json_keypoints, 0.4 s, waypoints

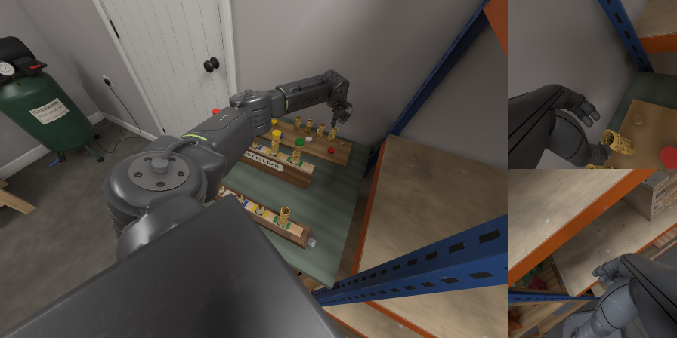R 263 -330 105, -14 87 -48, 76 -21 -62, 81, tips 13 -10 103, 18 89 104, 3 90 105, -11 90 102, -24 88 86. L 708 342 110, 0 0 -100, -100 4 0, 33, tips 12 -17 105, 20 -62 106, 5 -62 106, -8 -33 55, -18 -33 50. Base. Head 53 53. Camera 97 59 594, 36 49 -80, 80 -60 0
{"right": {"points": [280.7, -433.9, 161.9, 225.3, -319.1, 135.6, 301.6, -340.6, 73.6], "thumb": [12.5, -10.4, 103.3], "index": [17.7, 89.0, 104.3], "middle": [3.3, 89.6, 105.3], "ring": [-10.5, 89.9, 102.2], "little": [-23.7, 87.9, 85.8]}, "left": {"points": [708.3, 341.3, 230.2, 681.5, 342.7, 110.3, 734.0, 340.4, 110.1], "thumb": [12.3, -16.6, 104.8], "index": [19.9, -61.9, 105.6], "middle": [5.3, -61.6, 105.8], "ring": [-8.0, -33.4, 55.0], "little": [-17.7, -32.6, 49.9]}, "base": [0.0, 0.0, 0.000], "head": [0.932, 0.920]}

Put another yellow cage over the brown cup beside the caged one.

{"right": {"points": [281.1, -433.4, 161.9, 225.8, -318.6, 135.7, 302.1, -340.0, 73.7]}, "left": {"points": [708.3, 342.1, 193.0, 681.5, 343.4, 73.2, 733.8, 341.2, 72.9], "thumb": [12.4, -16.4, 104.8], "middle": [5.2, -60.7, 105.7], "ring": [-8.1, -33.9, 55.9], "little": [-17.9, -32.9, 49.1]}, "base": [-0.4, 0.7, 0.000], "head": [0.928, 0.919]}
